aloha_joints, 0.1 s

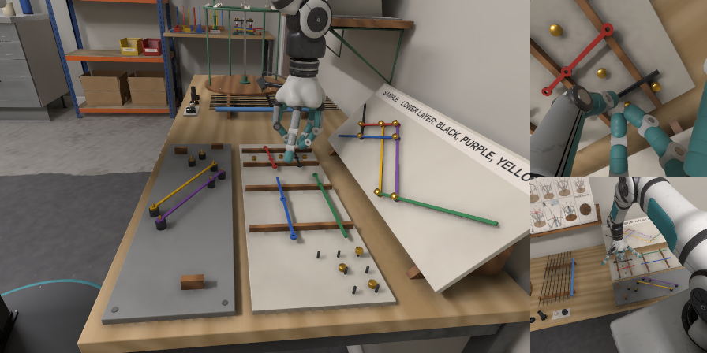R joints 0 68 69 0 42 13, 705 5 41, 0 0 -100, 97 -22 0, 11, tips 0 -14 146, 113 -37 129, 8 11 146, -8 11 146, -113 -37 129. Torso joints 734. Camera 425 -589 320, 29 82 -49, 95 -31 4
[-0.008, 1.192, 1.211, -0.002, 0.739, 0.235, 0.07, 0.000, -0.014, 0.146, 0.113, -0.037, 0.129, 0.008, 0.011, 0.146, -0.008, 0.011, 0.146, -0.113, -0.037, 0.129, 0.734]

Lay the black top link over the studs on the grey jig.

[-0.009, 1.206, 1.201, -0.002, 0.734, 0.236, 0.07, 0.000, -0.014, 0.147, 0.112, -0.037, 0.130, 0.008, 0.011, 0.146, -0.008, 0.011, 0.146, -0.112, -0.037, 0.130, 0.734]
